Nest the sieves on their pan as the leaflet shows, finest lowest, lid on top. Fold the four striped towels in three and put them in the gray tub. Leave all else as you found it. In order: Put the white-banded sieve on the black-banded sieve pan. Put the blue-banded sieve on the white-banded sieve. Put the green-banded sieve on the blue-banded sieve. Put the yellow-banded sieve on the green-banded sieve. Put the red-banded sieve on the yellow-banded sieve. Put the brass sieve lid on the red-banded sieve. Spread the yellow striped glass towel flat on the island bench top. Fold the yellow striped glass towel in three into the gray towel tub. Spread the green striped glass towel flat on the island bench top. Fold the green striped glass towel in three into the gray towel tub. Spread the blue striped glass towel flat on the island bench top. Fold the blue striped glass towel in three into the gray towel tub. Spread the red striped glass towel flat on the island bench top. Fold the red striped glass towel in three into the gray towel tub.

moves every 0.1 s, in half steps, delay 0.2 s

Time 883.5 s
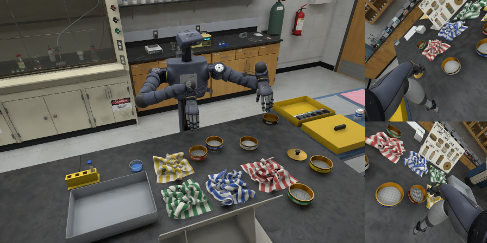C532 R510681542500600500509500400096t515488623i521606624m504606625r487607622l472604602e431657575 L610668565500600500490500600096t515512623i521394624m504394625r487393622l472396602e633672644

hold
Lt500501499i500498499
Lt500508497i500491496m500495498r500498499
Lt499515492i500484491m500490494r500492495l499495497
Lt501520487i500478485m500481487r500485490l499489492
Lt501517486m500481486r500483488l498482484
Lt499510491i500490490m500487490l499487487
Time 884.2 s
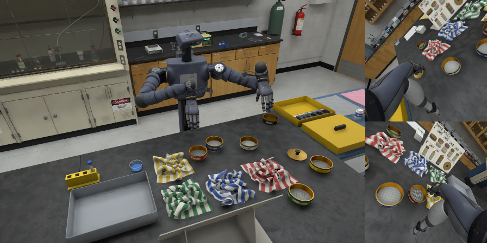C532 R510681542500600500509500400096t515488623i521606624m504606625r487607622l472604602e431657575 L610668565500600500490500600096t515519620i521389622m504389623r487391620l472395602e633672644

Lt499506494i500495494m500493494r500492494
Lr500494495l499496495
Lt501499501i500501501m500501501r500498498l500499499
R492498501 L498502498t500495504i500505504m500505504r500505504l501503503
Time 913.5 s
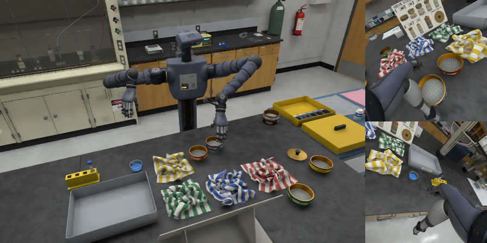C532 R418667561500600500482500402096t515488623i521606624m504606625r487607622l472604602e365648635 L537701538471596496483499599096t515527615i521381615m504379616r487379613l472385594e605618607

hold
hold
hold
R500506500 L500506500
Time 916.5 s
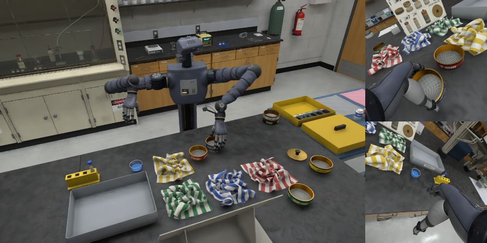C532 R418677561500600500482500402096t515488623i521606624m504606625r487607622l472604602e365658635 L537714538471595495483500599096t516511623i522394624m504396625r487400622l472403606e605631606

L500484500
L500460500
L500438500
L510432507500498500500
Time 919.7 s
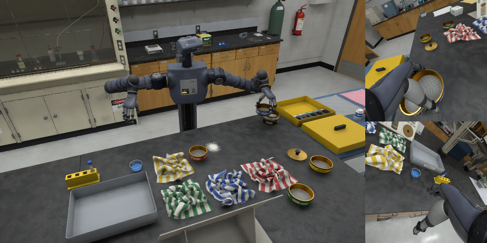C532 R418677561500600500482500402096t515488623i521606624m504606625r487607622l472604602e365658635 L627690593476595483440499580096t515512623i521395624m504398625r487401622l472403605e631692685

L557508536502492500500
L542516525500494498500
L521520514500496498500
L508514505
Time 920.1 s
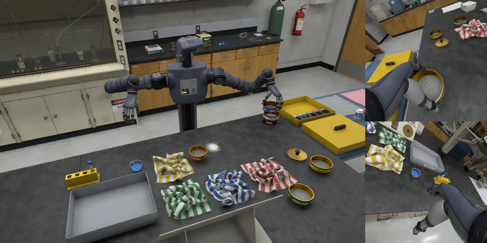C532 R418677561500600500482500402096t515488623i521606624m504606625r487607622l472604602e365658635 L640691601477595481435499576096t515512623i521395624m504398625r487401622l472403605e627697689

hold
L500500500
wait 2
L498500500
L498502500498500502500
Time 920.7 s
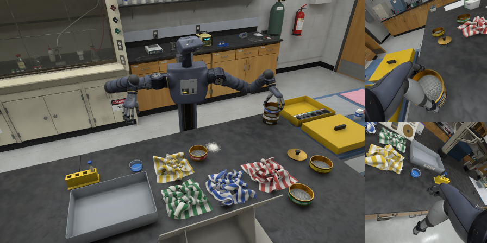C532 R418677561500600500482500402096t515488623i521606624m504606625r487607622l472604602e365658635 L642693603478596481434499575096t515512623i521395624m504398625r487401622l472403605e626699690

L500508498
L502512498496500502500
L500510498
L500506498496500500500
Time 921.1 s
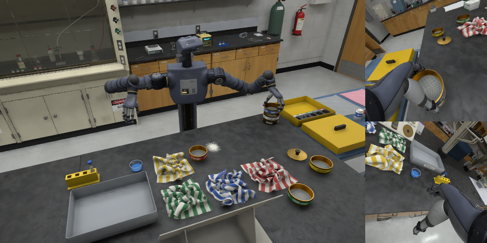C532 R418677561500600500482500402096t515488623i521606624m504606625r487607622l472604602e365658635 L642695602477595480434500575096t515512623i521395624m504398625r487401622l472403605e625700691

hold
L500500500
L500500500
hold
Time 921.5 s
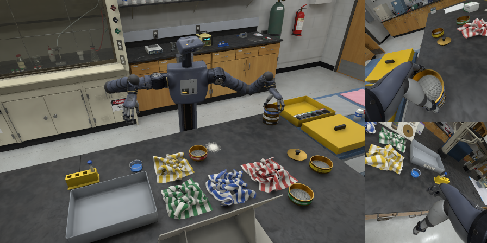C532 R418677561500600500482500402096t515488623i521606624m504606625r487607622l472604602e365658635 L642696602477595478434501575096t515512623i521395624m504398625r487401622l472403605e623702691

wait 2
L500500500
L500504500
L500506500t502461504i497522504r501504501
L500506500
L500506500
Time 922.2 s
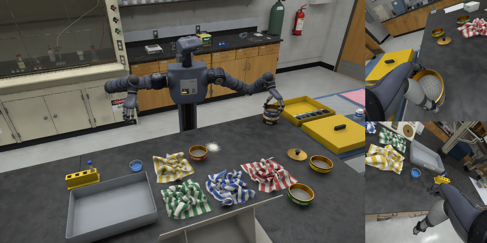C532 R418677561500600500482500402096t515488623i521606624m504606625r487607622l472604602e365658635 L642697602477595478434501575096t515512623i521394624m504398625r487401622l472403605e623702692

L500508500
L500510502
L500512500
L500512500
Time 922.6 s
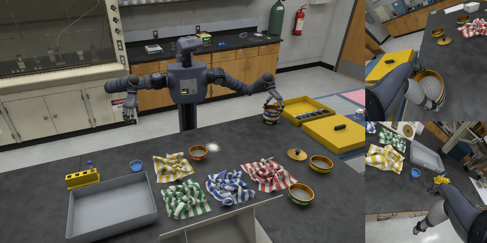C532 R418677561500600500482500402096t515488623i521606624m504606625r487607622l472604602e365658635 L642698602477595477434503575096t516512623i521396625m504398625r487401623l472403605e622703692

L500512500
L500512500t499461504i498519504r501502500
hold
hold
L500508500t500475504i498513503m500509500
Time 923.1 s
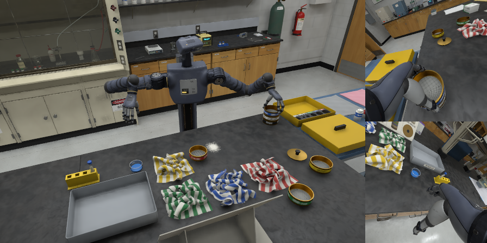C532 R418677561500600500482500402096t515488623i521606624m504606625r487607622l472604602e365658635 L642698602478595476434504575096t516512623i521396625m504398625r487401623l472403605e622704692

L500506500t500494502i499503501m500502500r500501500
Lt500501499i500499499m500499500r500499500l500499500
L500504500t500502499i500497499m500498500r500497500l500498499
Lt500503498i500496498m500496500l501499500
